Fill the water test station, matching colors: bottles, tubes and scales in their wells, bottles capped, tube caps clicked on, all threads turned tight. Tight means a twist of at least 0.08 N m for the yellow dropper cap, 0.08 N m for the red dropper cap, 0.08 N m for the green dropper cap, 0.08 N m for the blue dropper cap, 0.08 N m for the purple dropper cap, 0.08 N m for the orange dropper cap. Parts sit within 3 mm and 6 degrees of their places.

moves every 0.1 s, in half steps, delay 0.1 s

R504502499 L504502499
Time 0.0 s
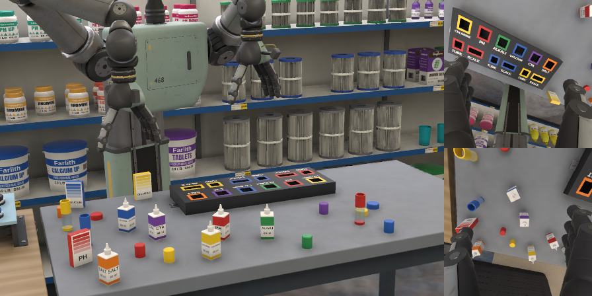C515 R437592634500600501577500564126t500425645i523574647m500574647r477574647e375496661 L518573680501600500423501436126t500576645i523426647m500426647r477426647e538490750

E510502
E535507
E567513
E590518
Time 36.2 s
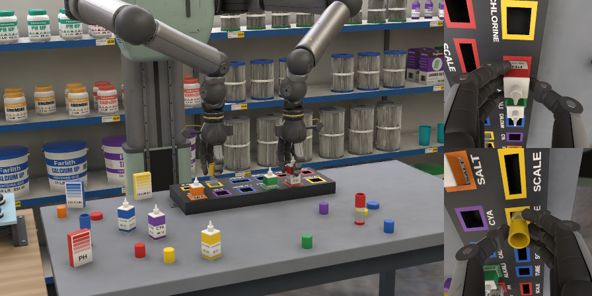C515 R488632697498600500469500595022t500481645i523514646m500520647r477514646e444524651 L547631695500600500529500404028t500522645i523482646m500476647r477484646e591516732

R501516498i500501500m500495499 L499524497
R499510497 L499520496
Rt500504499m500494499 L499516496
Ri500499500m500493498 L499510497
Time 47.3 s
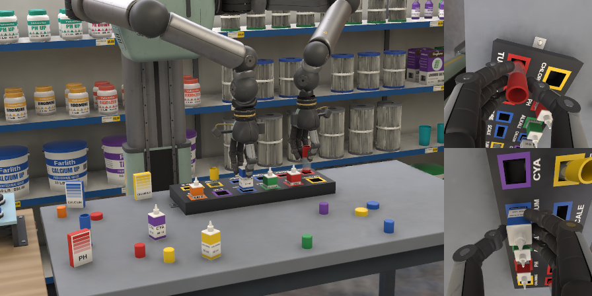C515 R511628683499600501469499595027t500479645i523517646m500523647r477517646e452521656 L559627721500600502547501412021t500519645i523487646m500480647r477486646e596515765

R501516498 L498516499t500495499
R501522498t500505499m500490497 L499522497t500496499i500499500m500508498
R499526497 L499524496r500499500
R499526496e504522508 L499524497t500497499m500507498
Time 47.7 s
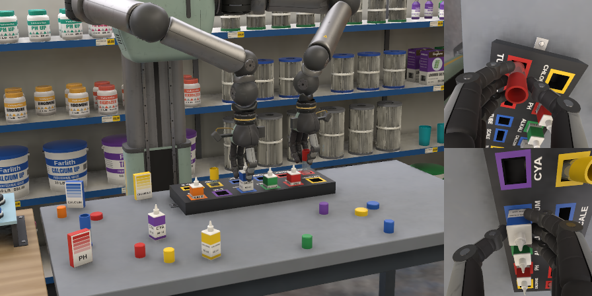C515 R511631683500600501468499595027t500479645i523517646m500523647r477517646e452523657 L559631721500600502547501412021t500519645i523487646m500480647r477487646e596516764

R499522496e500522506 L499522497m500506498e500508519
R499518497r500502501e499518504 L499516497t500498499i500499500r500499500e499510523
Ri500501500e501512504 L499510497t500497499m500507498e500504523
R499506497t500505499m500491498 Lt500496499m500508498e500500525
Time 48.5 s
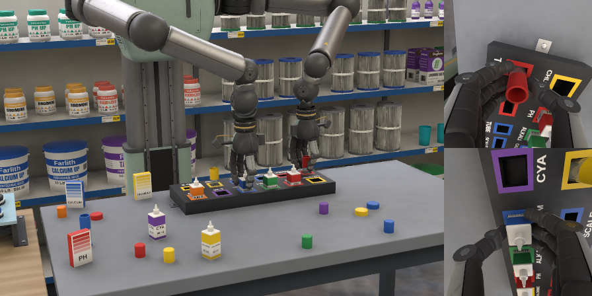C515 R511635683500600501468499595027t500478645i523517646m500523648r477518647e451529658 L559635721500600502547501412021t500519645i523486646m500480647r477486646e596519763

R501504498t500501500i500499500m500499500r500499500 L499504497t500501501i500499501m500501500r500499501
R501506498t500499500i500499500m500501500r500501500 Li500498501m500500499r500498501
Ri500501500 Lt500502500i500497500m500500499r500497500
Rt500499500m500501500r500502500 Lt500502500m500499500
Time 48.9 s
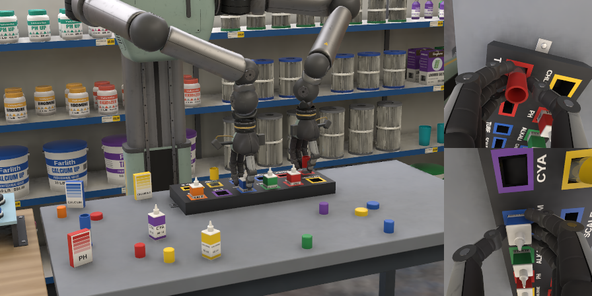C515 R511636683500600501468499595029t500477645i523518646m500524648r477518647e452529658 L559635721500600502547501412023t500520646i523486646m500479648r477486646e596519763

Rt500498500i500502500m500501500r500503500 Li500497500m500499500r500497500
Rt500495500i500507500m500505499r500507500 Lt500506499i500494500m500495500r500494500
Rt500492500i500513501m500508499r500512500 Lt500507500i500491501m500494500r500491501
R499496497t500494500i500514501m500506499r500513500 L499498497m500496500r500492501
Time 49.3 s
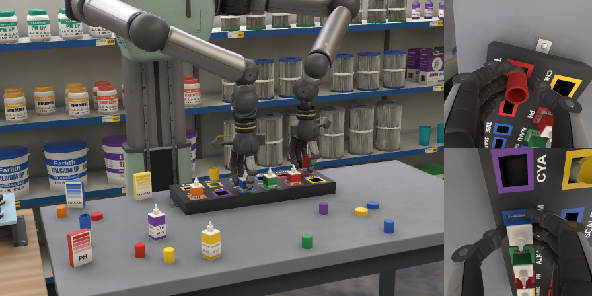C515 R511636683500600501468499595033t500475645i523519646m500527648r477521647e452529658 L559635721500600502547501412027t500522646i523483646m500478647r477483646e596519763

R499482497i500508501m500502500r500507500 L499490497t500504500i500494501
R498460493i500501500m500498500r500501500 L499476497m500500499r500497500
R493438489t500498500i500499500m500499500r500499500 L499462497t500501499
R474432470500498500500m500499500 L499452496
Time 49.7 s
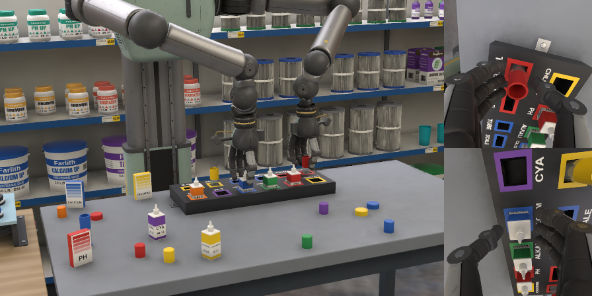C515 R511631683500600501468499595044t500470645i523531647m500531647r477531647e451526656 L559632722500600502547501412036t500528645i523475647m500474647r477475647e596518764

R447440439499492502500 L499450497497500501500
R425462415500490500500 L499458496
R413486402500488500500 L499470496
R410500399500486500500 L499484496500500500500
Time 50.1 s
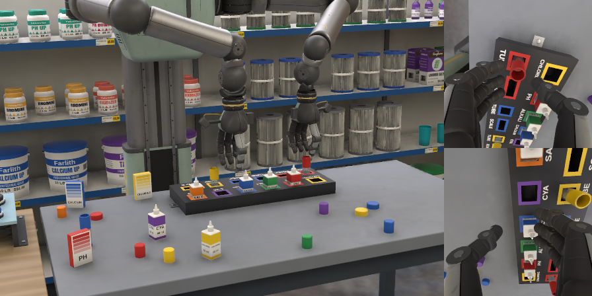C515 R501618671500600500464500593044t500469645i523530647m500531647r477531647e438517647 L559622722500600500547500412036t500528645i523474647m500474646r477474647e596515770

R411504402502484501500
R413504402500484500500
R411504402500486500500
R413502402500486500500e412470485 L499502497
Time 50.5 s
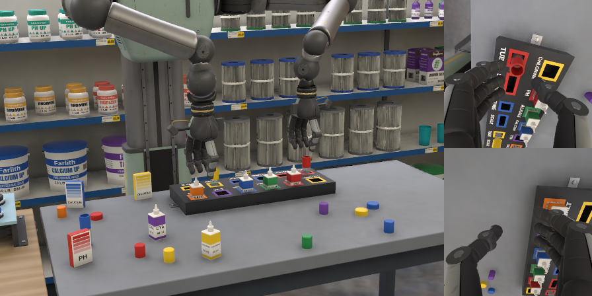C515 R480617650500600500453500589044t500468645i523530647m500531647r477531647e417513639 L559619721500600500547500412037t500528645i523474647m500474646r477474647e596514772

R412504400499486502500
R420504407500488500500
R432508422500490500500
R448510442
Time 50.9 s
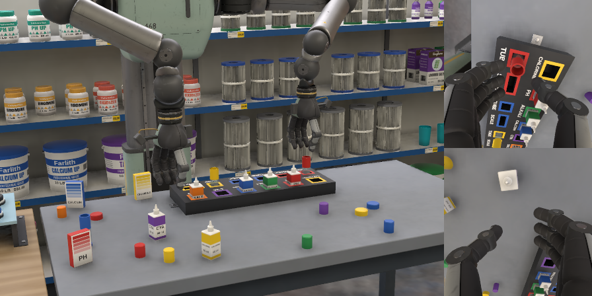C515 R462617629500600500445500583044t500468645i523530647m500531647r477531647e400509637 L559619721500600500547500412037t500528645i523474647m500474646r477474647e596514772

R467514461
R484512480
R495508490
R499506496500498500500
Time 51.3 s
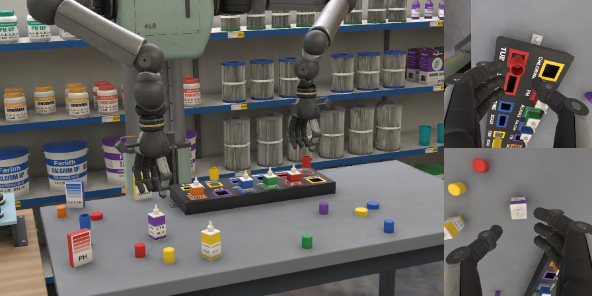C515 R453619621500600500443500582044t500468645i523530647m500531647r477531647e395509637 L559619721500600500547500412037t500528645i523474647m500474646r477474647e596514772

hold
R499504496500500500500
hold
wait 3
R499514496 L503502486t500504500i500496500m500496500r500496500
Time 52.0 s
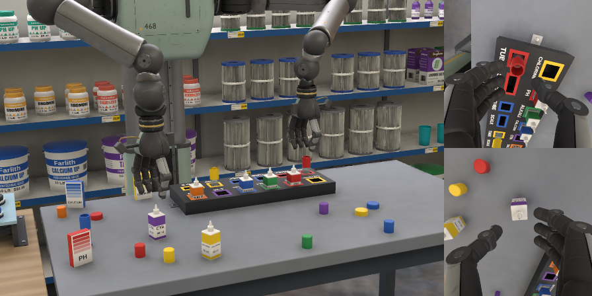C515 R453619621500600500442500582044t500468645i523530647m500531647r477531647e395509637 L559619721500600500547500412037t500528645i523474647m500474646r477474647e596514772

R499526496 L509502474t500505500i500495500m500495500r500495500
R499544497 L516502455r500495500
R497558497 L522502436500498500500
R498564495 L531502416500496500500e501494454
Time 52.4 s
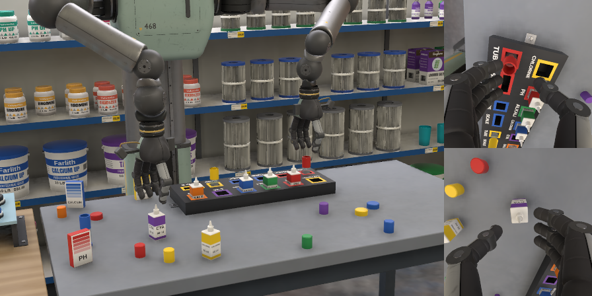C515 R453624621500600500442500582044t500468645i523530647m500531647r477531647e396512637 L561619716500600500547500412044t500532645i523470647m500470646r477470647e596514768

R499562496t500503500i500498500m500497500r500498500 L536502400500496500500e499490441
R499548496t500506500i500494500m500494500r500495500 L539502393500496500500
R499532497i500491500m500491500r500491500 L541502392500494500500
R499516497t500506500i500494500m500494500r500495500 L542502390501494498500
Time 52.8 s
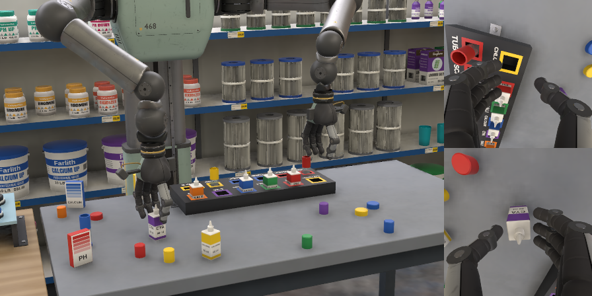C515 R453636621500600500442500582040t500470645i523528647m500528647r477529647e399520637 L569619696499600500549500413046t500533645i523469647m500469646r477469647e596514751

Rt500506500i500494500m500494500r500495500 L543502388501496498500
Rt500502500i500499500m500499500r500499500 L542504390500496500500
Rt500515495i500492498m500492498r500492498 L541506392498494499500e477498433
Rt500526488i500487495m500485494r500486495 L540518395e470504426
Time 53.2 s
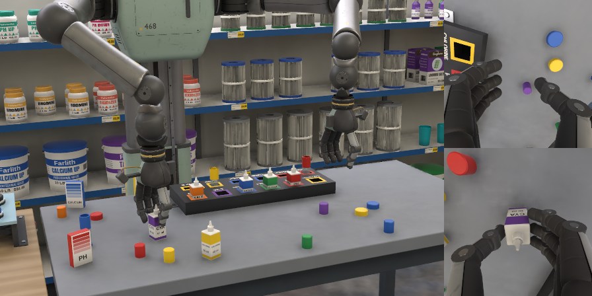C515 R453637621500600500442500582030t500475646i523521647m500523647r477523647e399521637 L579619672499600501553501415046t500533645i523469647m500469646r477469647e591515732

Rt500529485i500485494m500482493r500485494 L536534407501496498500e463514430
Rt500522490i500491497m500480493r500492498 L526552435
Rt500516494i500497500m500480495r500499501 L517560462
R501492498t500511496i500502502m500480495r500503503 L510550484
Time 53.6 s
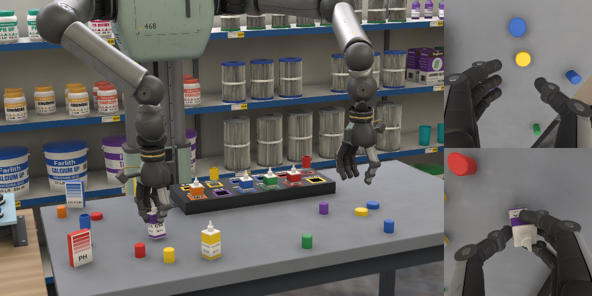C515 R453637621500600500442500582025t500485642i523510643m500528648r477510642e399521637 L586626653499600501555501416046t500533645i523469647m500469646r477469647e581519713

R501476498t500509497i500503502m500481495r500504502 L504534495
R501452498t500506498i500504501m500482495r500504501 L503518499
R501430498t500502500i500505502m500484496r500505501e474442495
R505410504t500500501i500507502m500485497r500506502e472430497 L502504494
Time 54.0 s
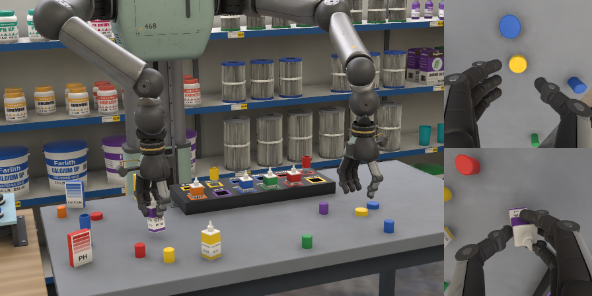C515 R453631621500600500442500582026t500485642i523512644m500529648r477513645e397517637 L587633651500600501555501417046t500533645i523469647m500469646r477469647e578524710

R512400515502502501500t500499501m500487497r500506502e472430501
R534418541502506501500t500499500i500505501e493446502
R556448572502510501500t500499500i500504501m500490498e523468501
R571476590500514500500m500491498
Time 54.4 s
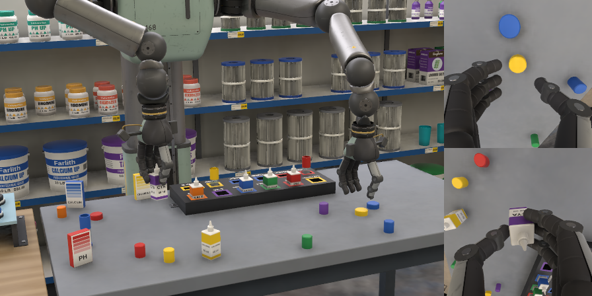C515 R457611626500600500444500583027t500481645i523517646m500526648r477518646e395504637 L587633651500600500555500417046t500533645i523469647m500469646r477469647e578524710

R573498595500516500500t500503499i500501500m500488496r500500499
R574506597502516501500t500507498i500498500m500487496r500498499 L501506496500500500500
R573504597502516501500t500508497i500497499r500497499
R573504597502516501500t500511496i500497499m500487496r500497499
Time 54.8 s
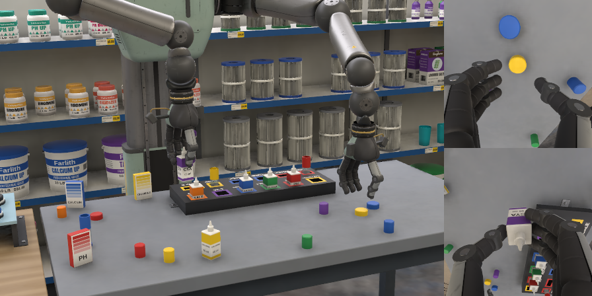C515 R473608647500600499454500589027t500478645i523518646m500523647r477518646e408505637 L587633651500600500555500417046t500533645i523469647m500469646r477469647e578524710

R572508599502516501500e590510520
R569524589501514498500i500498500e589518524
R561542580501512498500m500486496r500499500
R539562552
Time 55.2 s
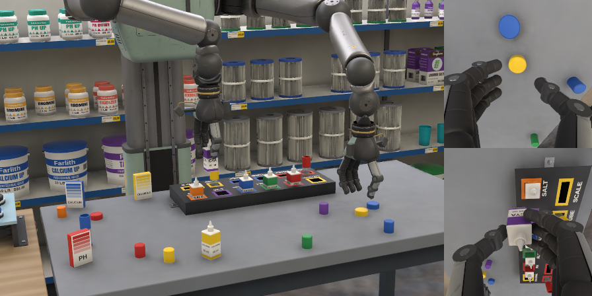C515 R490611671500600500466500594026t500479644i523516646m500523647r477516645e432512643 L587633651500600500555500417046t500533645i523469647m500469646r477469647e578524710

R518570521
R505558504
R499538497t500509497m500488496
R499520497i500500499m500488497
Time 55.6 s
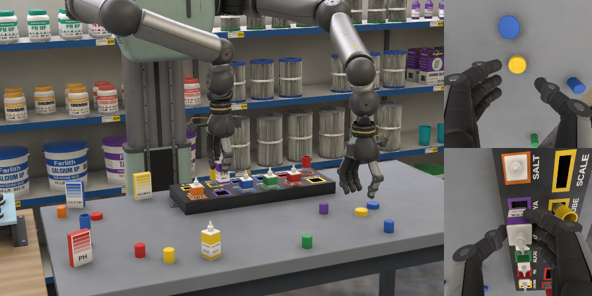C515 R494622677500600500467500594026t500479644i523516646m500523647r477516645e436519646 L587633651500600500555500417046t500533645i523469647m500469646r477469647e578524710

Rt500508498i500501500r500501500
Rm500487496
R499502496m500486496
hold
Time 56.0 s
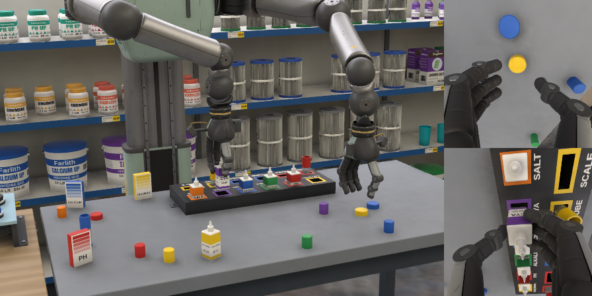C515 R494624677500600500467500594027t500479645i523516646m500523647r477517645e436520646 L587633651500600500555500417046t500533645i523469647m500469646r477469647e578524710

hold
Rm500488496 L500506494
Rt500507498m500489497
hold
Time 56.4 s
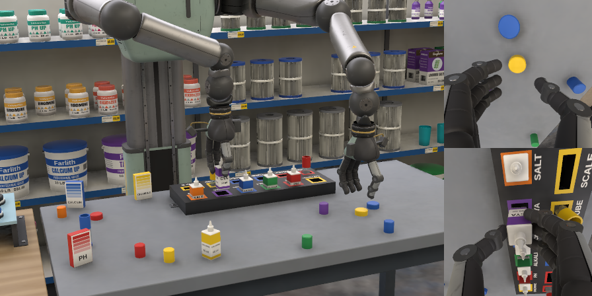C515 R494624677500600500467500594027t500479645i523517646m500523647r477517645e436520646 L587633651500600500555500417046t500533645i523469647m500469646r477469647e578524710

hold
R498508499502500501500t500506498m500488496 L501512496
R498514499 L501522496
R496518499502500501500 L501536496
R496516499502498501500t500507498m500487496 L501546496
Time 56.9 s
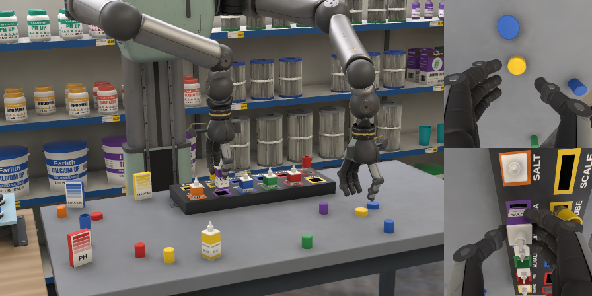C515 R494625677500600501467499594027t500479645i523517646m500523647r477517645e436521646 L587635651500600500555500417046t500533645i523469647m500469646r477469647e577525710

R499514497 L501552496
R501512498t500508498m500486496 L501550496t500499500i500502500m500502500r500502500
R499514497 L502538494t500495500i500505500m500505500r500505500
R499516497 L502526494t500492500m500508500r500509500
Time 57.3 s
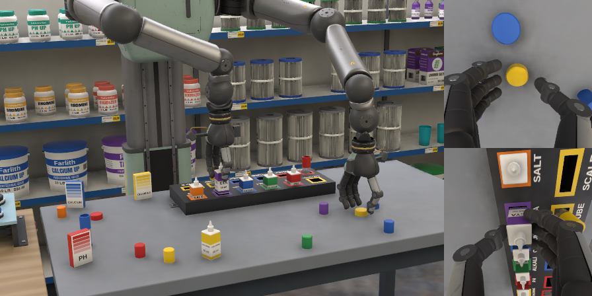C515 R494628677500600501466499594027t500479645i523516646m500523647r477517645e436522646 L587645651500600500555500417046t500533645i523470647m500469646r477469647e573532707

R499520497m500489497 L501516496t500490500i500505500m500505500r500505500
R499524496 L501514496t500496500i500505500m500505500r500505500
R502526494t500506498m500490497r500501501 Lt500496500i500505500m500505500r500505500
R501526496i500501501 Lt500501500i500505500m500500501
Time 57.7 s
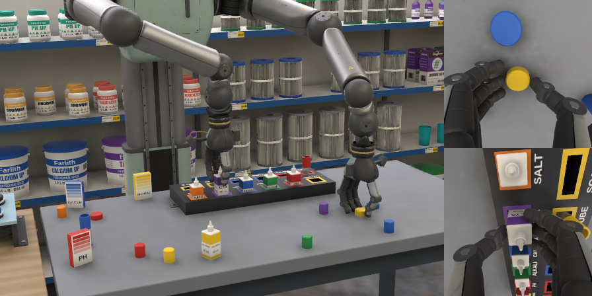C515 R493631677500600501466499594027t500479645i523516646m500523647r477517645e437525647 L587647651500600500555500417032t500525645i523473646m500475646r477475647e572533706

R501522496
R501514496t500505498 Lt500499500i500499500m500501500r500499500
Ri500501500m500491497r500501500 Lt500485495i500506498m500508498r500507498
Rt500504499m500491498 Lt500472488i500513496m500516495r500514495
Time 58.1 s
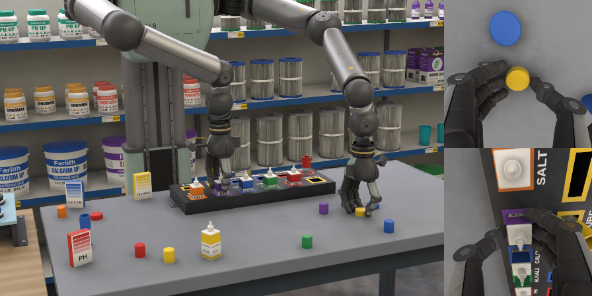C515 R494635677500600501466499594027t500479645i523517647m500524647r477517646e437527648 L587647651500600500555501417033t500525645i523477646m500475647r477479647e572533706

Ri500502500 Lt500467483i500517494m500520493r500518493
Rt500506498i500501500m500488496 Lt500475488i500511496m500520494r500511496
Rt500507498m500487496r500499500 Lt500480492i500508498m500519496r500504500
Ri500499500 Lt500485494i500506498m500518496r500497502
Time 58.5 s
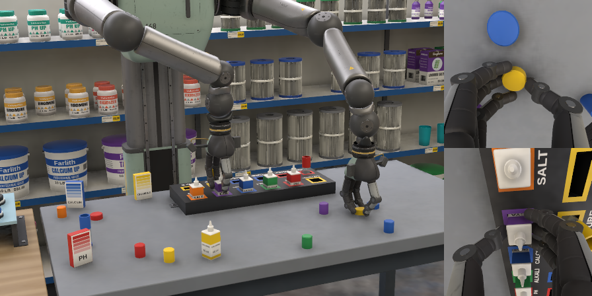C515 R494635677500600501466499594027t500478645i523517646m500523647r477518646e437527648 L587647651500600500555500417027t500517642i523483644m500473646r477495641e572533706

Rt500508498 Lt500488496i500504499m500516497r500495502
R501504498 Lt500491497i500503499m500514498r500494502
Rt500507498m500489497 Lt500493498i500501500m500513498r500495502
Ri500501500m500490497 Lt500494499m500511499r500495502
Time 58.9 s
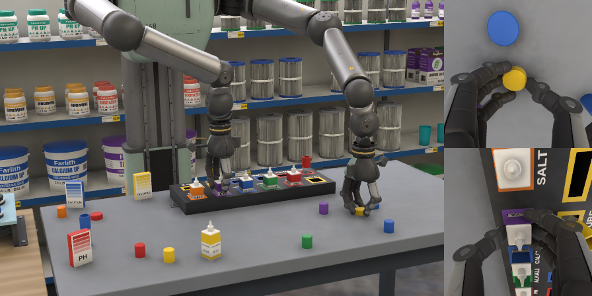C515 R494635677500600501466499594027t500478645i523517646m500523647r477517646e437527648 L587647651500600500555500417028t500518643i523483645m500473646r477490643e572533706

R499502497t500506498m500491497r500501500 Lt500495499i500499501
Rt500505498 Lt500496499m500509499r500497501
R501504498t500503499m500495499 L501506496t500497499i500498501m500508499r500497501
R501506498t500501500i500499500m500499500r500499500 L501494496t500498499i500498500m500507499r500497501
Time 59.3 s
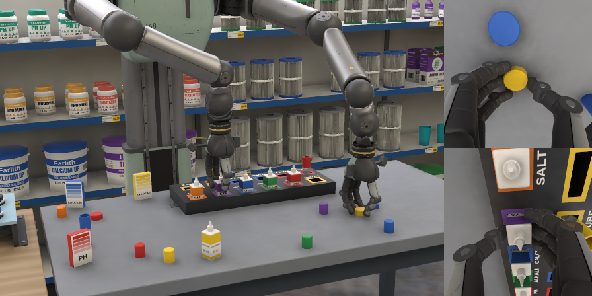C515 R494635677500600501466499594027t500478645i523517646m500523647r477517646e437527648 L587647651500600500555500417028t500520644i523482645m500474646r477486645e572533706

Rt500499500i500501500m500501500r500501500 L501470496t500499499i500498500
L501442496t500501500i500497501m500506499r500497501
Rt500499500i500502500m500501500r500502500 L496418499m500506499
Rt500499500i500502500m500501500r500502500 L489400502t500498500m500506499
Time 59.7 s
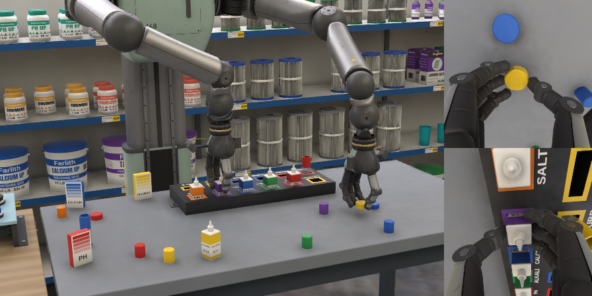C515 R494636677499600501466499594030t500477645i523517646m500525647r477518646e437527648 L587639651500600500555500417030t500522645i523480646m500475647r477483646e576528709

Rt500495500i500507500m500505500r500507500 L466404512t500495499i500501500m500506499r500500499e547426554
Rt500492499i500513500m500507499r500512500 L429430528t500493498r500501499e543448559
R499498496i500515500m500505499r500513500 L401464542i500502499m500506498r500502499e534470554
R499486496t500496500i500508501r500507501 L389486546t500493498m500507498
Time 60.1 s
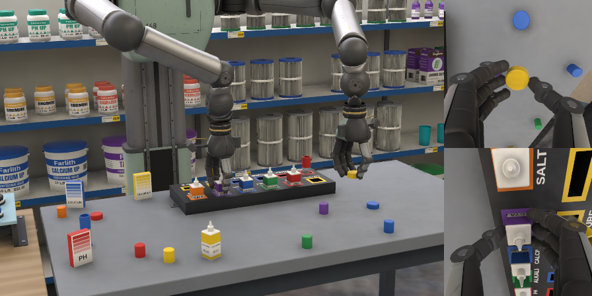C515 R494636677500600501466499594037t500474645i523523646m500528647r477523646e437527648 L579620655500600500555500417029t500523645i523479646m500476647r477483646e584516717

R498464495i500502500m500499500r500502500 L384500549t500493498i500502499m500509498r500502500
R494442492i500498500m500498500 L384506549t500495499i500501500r500501500
R476434477t500502500i500497500m500497500r500497500 L384504549t500496499m500508498
R446440454t500503499i500499500m500499500r500499500e445440469 L384504549t500499500i500498501m500506499r500498501
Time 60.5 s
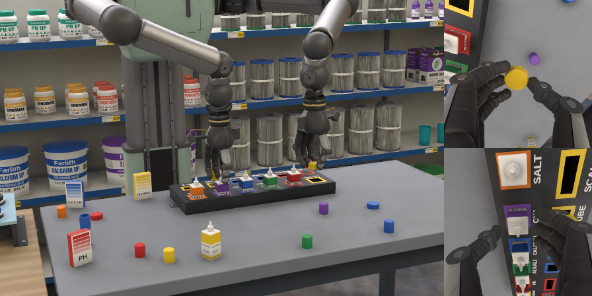C515 R493627677500600501466499594043t500469645i523530646m500530647r477530646e435522646 L554618667501600500555499417029t500521644i523481646m500475647r477484645e586516721

R421458433t500512497i500495499m500495499r500495499e417448465 L382504548e489508482
R408482422t500501500i500498500m500498500r500498500 L384504549e483504471
R405498419500500500500t500506499i500496500m500496500r500497500 L384502547e471494454
R403504418t500496502i500500501m500500501r500500501 L386506550e461496442
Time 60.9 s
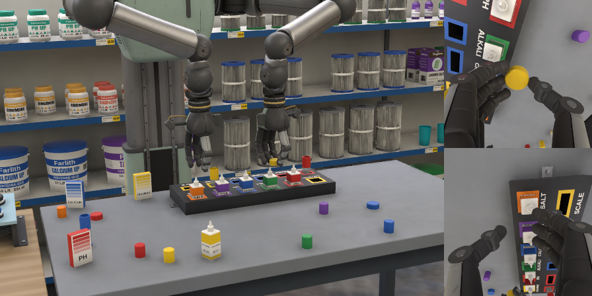C515 R478617664500600501466499594033t500476644i523527646m500527646r477527646e418513639 L529617678500600499555499417030t500523645i523480646m500476647r477483646e582518715

R405504419t500496501 L389504547e444488428
R405504419i500501500m500501500 L390504549m500505499e428492420
R402504416 L400506546i500499500r500499500e423506427
R402504416 L416512537e428512439
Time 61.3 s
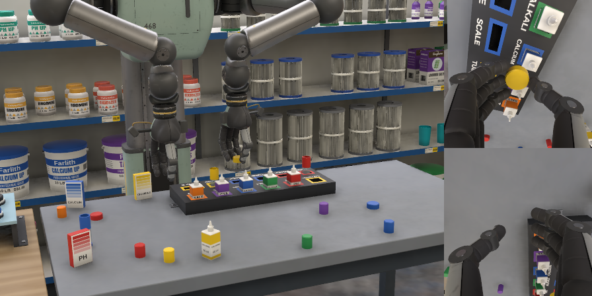C515 R454617645500600501466499594037t500472645i523527647m500526647r477527647e389508637 L501618691500600500555499416030t500523645i523479646m500476647r477483646e565518696

R405502419497500501500 L438516525501500503500t500498499e433504454
R407504419 L465518516e455498470
R407504420 L485516506t500497499e472498482
R409504420 L498510499
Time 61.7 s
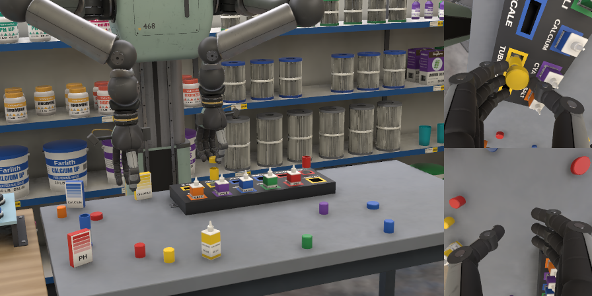C515 R434617629500600500466500594037t500471645i523527646m500527647r477527647e376506640 L489620696500600500555500417030t500523645i523479647m500476647r477482646e556518689

R417506427
R432512441 Li500501500
R450518455
R474522472
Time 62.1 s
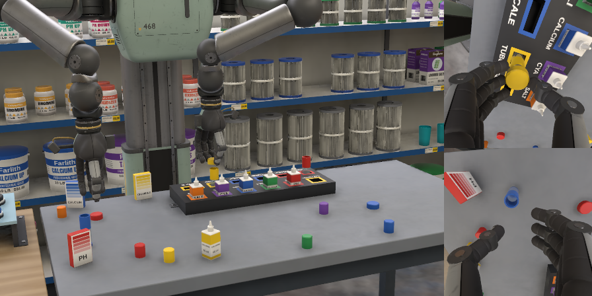C515 R414619613500600500466500594037t500471645i523527646m500527647r477527647e364507643 L489621696500600500555500417030t500523645i523479647m500476647r477482646e556518689

R490520486
hold
hold
L503504499
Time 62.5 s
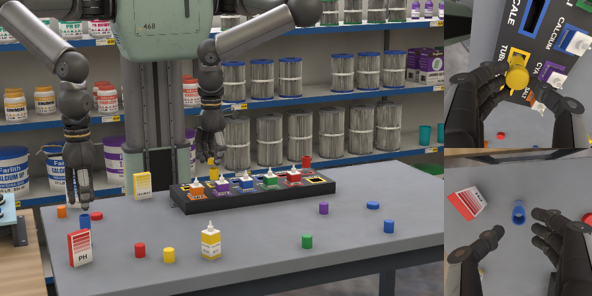C515 R411621610500600500466500594037t500471645i523527646m500527647r477527647e364508643 L489621696499600500555500417030t500523645i523479646m500476647r477482646e556518689

hold
hold
hold
R505504498 L506504500
hold
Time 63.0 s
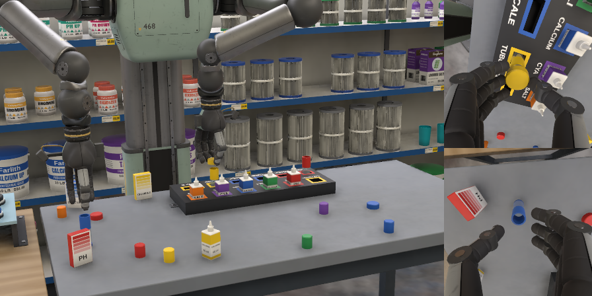C515 R411621610500600500466500594037t500471645i523527646m500527647r477527647e364508643 L489621697500600500555500417030t500523645i523479646m500476647r477482646e556518689

hold
hold
R501510496 L503514497
R501522498 L503522497
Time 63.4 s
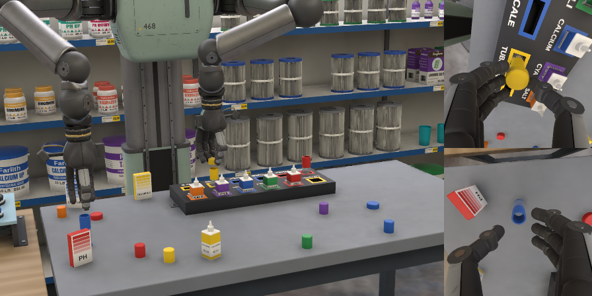C515 R412621610500600500466500594037t500471645i523527646m500527647r477527647e365508643 L489621697499600500555500417030t500523645i523479646m500476647r477482646e556518689

R501538498500500500500 L501522498
R503548499 L501516498
R503552497 L503514497
R503550497t500502500i500499500m500498500r500498500e489528507 L503514497
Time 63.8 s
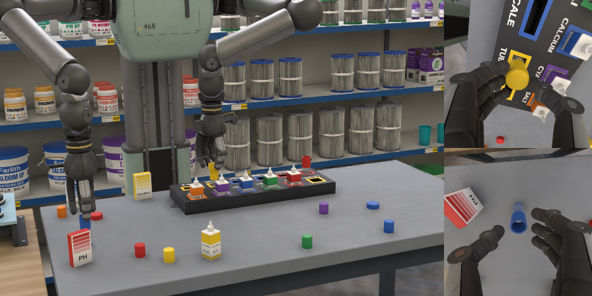C515 R412631611500600500466500594037t500471645i523527646m500527647r477527647e367514642 L489625697500600500555500417030t500523645i523479646m500476647r477482646e556521689

R501540498t500505500i500495500m500495500r500495500e487524506 L503512499
R501526498t500509500i500492500m500492500r500491500e482508509 L503510499
R501514498t500505500i500490500m500495500r500495500 L503508499
R503506497t500505500i500495500m500495500r500495500
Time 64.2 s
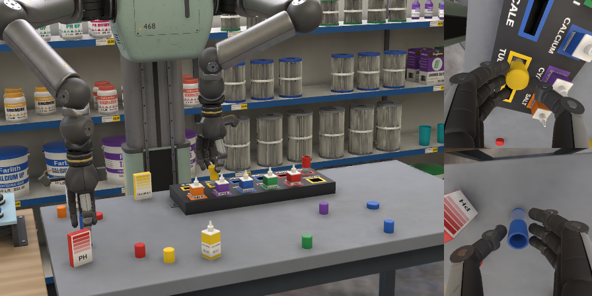C515 R411636611500600500466500594026t500477645i523520647m500521647r477520647e368518643 L489627697499600500555500417030t500523645i523479646m500476647r477482646e555523689

Rt500505500i500496500m500495500r500496500
Rt500516495i500494498m500492498r500491498
Rt500529485i500486494m500484494r500485494
Rt500533481i500484493m500480492r500483493
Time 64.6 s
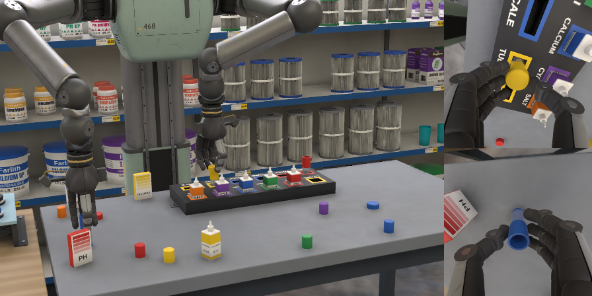C515 R412636611500600500466500594021t500482645i523515646m500520647r477515646e368518643 L489627697499600500555500417030t500523645i523479646m500476647r477482646e555523689

Rt500523488i500491496m500479492r500491496
Rt500513495i500497500m500477493r500497500
Rt500503500i500503502m500477493r500503502
Rt500498502i500506503m500480494r500506503
